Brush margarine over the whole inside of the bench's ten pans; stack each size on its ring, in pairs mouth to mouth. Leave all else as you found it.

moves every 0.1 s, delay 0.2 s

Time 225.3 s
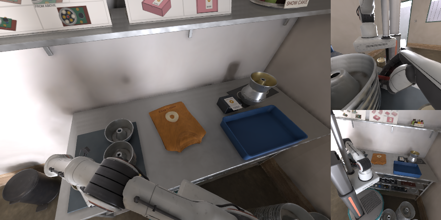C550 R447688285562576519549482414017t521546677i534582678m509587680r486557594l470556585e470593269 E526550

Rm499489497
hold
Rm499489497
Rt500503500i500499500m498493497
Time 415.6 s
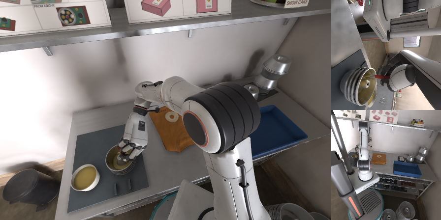C550 R454649311435569469539496408007t520552677i534581678m509581679r485561579l469560572e523547285 E526550

R495485497t502521493i497488496m499491496
R495494487t502519494i498489496m500492497
R490505483t502522492i498488495m500491496
R483512490t502519493i498489496m500492496
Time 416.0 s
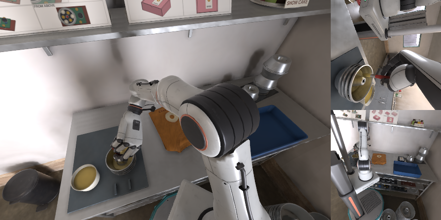C550 R449645309435569469539496408007t520552677i533581678m509581678r485561579l469560572e522547283 E526550

R482511501
R488505512
R496495514t502522493i497488496m499491496
R502485510t502519494i498489496m500492497
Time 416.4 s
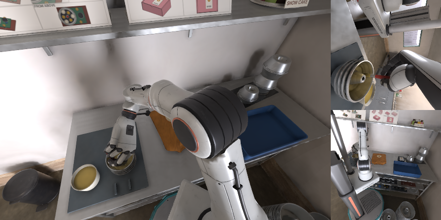C550 R443649307435569469539495408007t520552676i533581678m509581678r485561579l469560572e519548283 E526550

R499485505
R488495505
R485507510t502522492i497488495m499491495
R491512518t502521493i497489496m499492496
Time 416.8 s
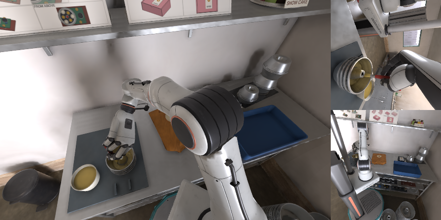C550 R442645311435569469539496408007t520552677i534581678m510581679r485561579l469560572e518550285 E526550

R503510519t503522492i497488496m499491496
R514505512t503520493i498489496m499492496
R516495504t503522492i498488495m499491496
R511485498t502519494i498489496m500492497
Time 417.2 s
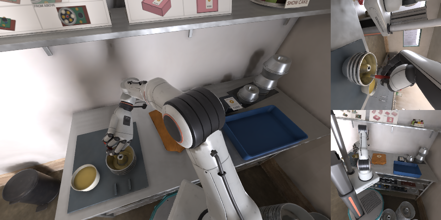C550 R439649318435569468540495408007t520552676i533581678m509581679r485561579l469560572e515556291 E526550

R503479498
R497477503t503522492i498488496m500491496
R494482506t503525491i498487495m499490495
R497492503t503527489i497485494m499489494
